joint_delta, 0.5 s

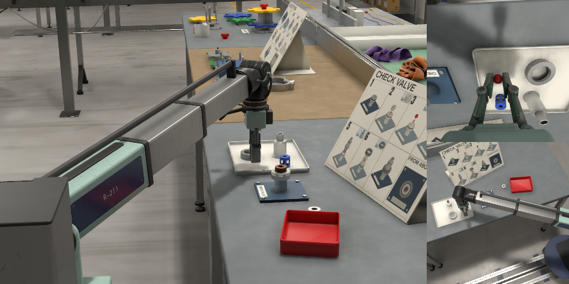R joints 32 96 218 218 0 -96 58, 807 -468 42, -1 0 -100, 100 1 -1, 18. Torso joints 590. Base. Camera -1020 -263 673, 95 -5 -31, -6 -100 -2

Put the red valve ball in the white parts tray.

R498488501501502514503494 B500500500
